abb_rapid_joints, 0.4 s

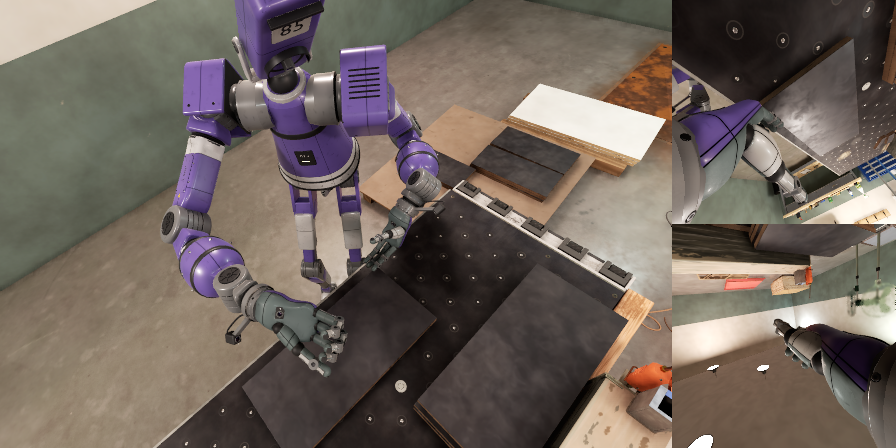R joints 78 17 -57 82 -43 7 -32, 647 103 395, 73 34 60, -12 92 -37, 0, tips 65 95 80, 23 81 105, 5 84 111, -14 78 105. L joints -22 16 26 139 74 -66 127, 310 192 121, 70 -71 8, -6 6 100, 96, tips 15 12 123, 21 -106 124, 4 -106 125, -13 -107 122. Torso joints 487. Camera 774 224 878, -59 -15 -79, -6 99 -13
T_ROB_R: MoveAbsJ [77.7,17.0,-56.6,82.1,-42.9,6.9,-31.6], vmax, fine, tool0;
T_ROB_R: g_MoveTo 0.0;
T_ROB_R: Set_thumb [64.6,95.5,79.9];
T_ROB_R: Set_index [23.3,80.6,104.8];
T_ROB_R: Set_middle [4.5,84.4,111.1];
T_ROB_R: Set_ring [-13.6,78.1,105.3];
T_ROB_L: MoveAbsJ [-21.6,16.2,26.2,139.4,73.8,-65.8,126.6], vmax, fine, tool0;
T_ROB_L: g_MoveTo 96.0;
T_ROB_L: Set_thumb [15.0,12.0,123.1];
T_ROB_L: Set_index [21.1,-105.7,124.2];
T_ROB_L: Set_middle [4.0,-106.2,125.3];
T_ROB_L: Set_ring [-12.6,-106.9,121.5];
Set_torso [486.8];

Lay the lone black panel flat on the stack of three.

T_ROB_R: MoveAbsJ [74.9,9.3,-62.8,77.1,-21.2,-13.5,3.1], vmax, fine, tool0;
T_ROB_R: Set_thumb [63.9,96.1,80.0];
T_ROB_R: Set_index [23.5,81.2,105.1];
T_ROB_R: Set_middle [4.5,85.1,111.4];
T_ROB_R: Set_ring [-13.6,78.0,105.3];
